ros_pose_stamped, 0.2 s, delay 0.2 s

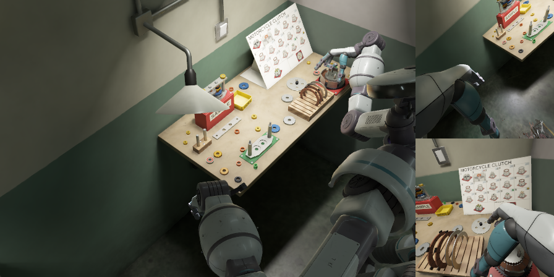R 649 -607 110, 7 63 -78, 99 -16 -4, 86, tips 21 -14 151, 21 130 152, 9 54 93. L 443 450 233, -25 4 -97, -95 17 25, 119, tips 22 14 152, 30 -130 154, 6 -130 154. Base. Camera -99 938 1428, 50 -46 -73, -73 -68 -6
right_pose: {position: {x: 0.6485, y: -0.6075, z: 0.1102}, orientation: {x: -0.722, y: -0.605, z: -0.243, w: 0.231}}
right_gripper: {position: 0.0857}
right_thumb: {thumb_x: 0.0210, thumb_y: -0.0143, thumb_z: 0.1513}
right_index: {index_x: 0.0214, index_y: 0.1298, index_z: 0.1524}
right_middle: {middle_x: 0.0086, middle_y: 0.0539, middle_z: 0.0931}
left_pose: {position: {x: 0.4430, y: 0.4503, z: 0.2334}, orientation: {x: 0.636, y: -0.761, z: -0.097, w: 0.081}}
left_gripper: {position: 0.1190}
left_thumb: {thumb_x: 0.0215, thumb_y: 0.0136, thumb_z: 0.1519}
left_index: {index_x: 0.0299, index_y: -0.1297, index_z: 0.1536}
left_middle: {middle_x: 0.0058, middle_y: -0.1302, middle_z: 0.1545}
base: {forward: 0.0000, left: 0.0000, turn_left: 0.000}

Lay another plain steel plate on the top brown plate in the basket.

right_pose: {position: {x: 0.6440, y: -0.5532, z: 0.0935}, orientation: {x: -0.657, y: -0.649, z: -0.272, w: 0.270}}
right_gripper: {position: 0.0855}
right_thumb: {thumb_x: 0.0210, thumb_y: -0.0144, thumb_z: 0.1513}
right_middle: {middle_x: 0.0086, middle_y: 0.0539, middle_z: 0.0923}
left_pose: {position: {x: 0.4427, y: 0.4497, z: 0.2343}, orientation: {x: 0.636, y: -0.762, z: -0.097, w: 0.081}}
base: {forward: -0.0001, left: 0.0000, turn_left: 0.000}
